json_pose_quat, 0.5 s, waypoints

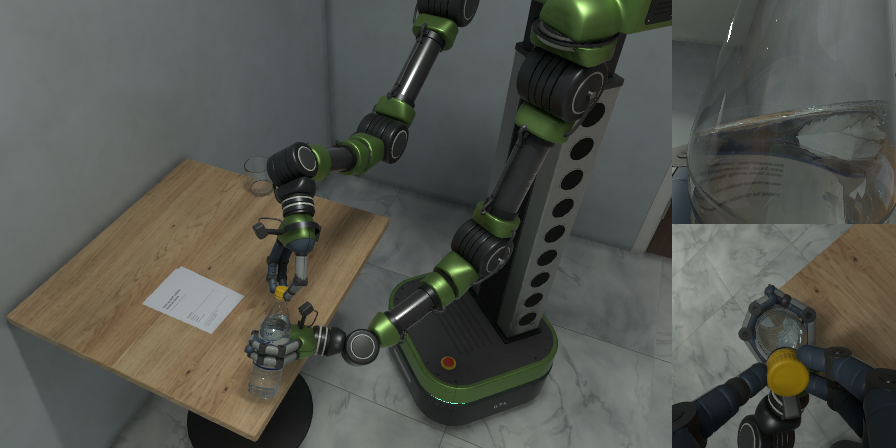R 656 281 230, 39 33 -86, 23 -94 -26, 20, tips 0 -18 144, 12 18 146, -12 20 147. L 744 336 153, 85 24 47, 38 -90 -22, 0, tips 0 0 140, 12 -1 133, -12 -2 133. Camera 764 980 1031, -22 -71 -67, -95 32 -3
{"right": {"position": [0.656, 0.281, 0.230], "rotation": [0.153, -0.960, -0.085, -0.217], "gripper": 0.020, "thumb": [0.000, -0.018, 0.144], "index": [0.012, 0.018, 0.146], "middle": [-0.012, 0.020, 0.147]}, "left": {"position": [0.744, 0.336, 0.153], "rotation": [0.226, -0.514, -0.005, -0.827], "gripper": 0.000, "thumb": [0.000, 0.000, 0.140], "index": [0.012, -0.001, 0.133], "middle": [-0.012, -0.002, 0.133]}}

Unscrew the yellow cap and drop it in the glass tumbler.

{"right": {"position": [0.655, 0.285, 0.232], "rotation": [0.145, -0.956, -0.123, -0.222], "gripper": 0.005, "thumb": [0.000, 0.012, 0.127], "index": [0.012, -0.009, 0.133], "middle": [-0.012, -0.010, 0.132]}, "left": {"position": [0.743, 0.335, 0.154], "rotation": [0.220, -0.513, 0.002, -0.830], "thumb": [0.000, -0.023, 0.126], "index": [0.012, 0.014, 0.123], "middle": [-0.012, 0.016, 0.120]}}
